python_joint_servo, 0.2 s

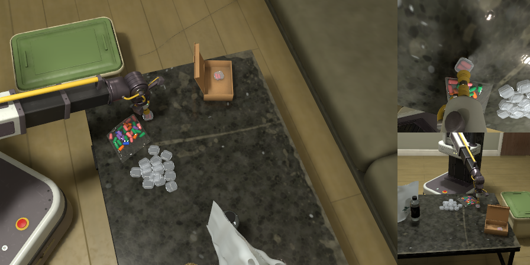R joints -57 74 108 108 0 -67 149, 430 578 40, 7 10 -99, 100 -4 6, 40. Torso joints 345. Camera 917 -32 1359, -19 42 -89, 88 47 4
arm.servo_j([-0.990, 1.289, 0.108, 0.108, -0.001, -1.171, 2.601])
arm.gripper.move(0.040)
torso.move(0.345)

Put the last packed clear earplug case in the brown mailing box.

arm.servo_j([-0.989, 1.280, 0.121, 0.121, 0.001, -1.268, 2.600])
